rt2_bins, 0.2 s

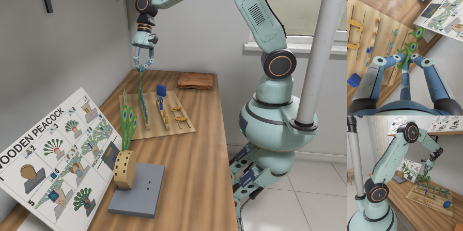R 545 33 280, 8 38 -92, 96 21 17, 0, tips 0 -10 145, 4 5 145, -6 5 144. Base. Camera 315 909 595, 8 -85 -52, -99 -10 2

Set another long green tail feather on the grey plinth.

0 101 158 144 127 131 125 206 128 128 128 128 128 128 128 128 128 128 128 128
